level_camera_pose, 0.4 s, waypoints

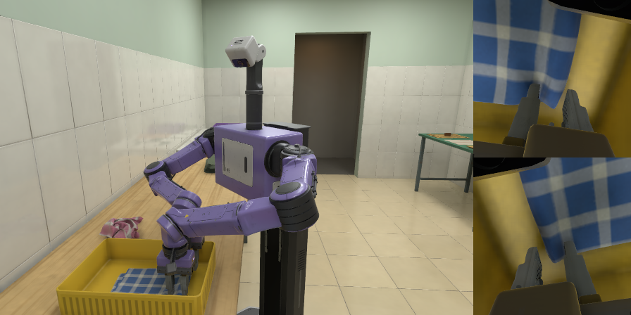R -157 576 878, 0 100 0, -99 0 10, 28. L -170 576 745, 0 100 0, 99 0 -11, 29. Base. Camera 616, 0 24 97, 100 1 0
R461644469500600500401500510028 L458644436500600500599500489029 B500500500

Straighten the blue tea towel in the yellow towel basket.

R454633470500600500400500500038 L452633436500600500600500494032
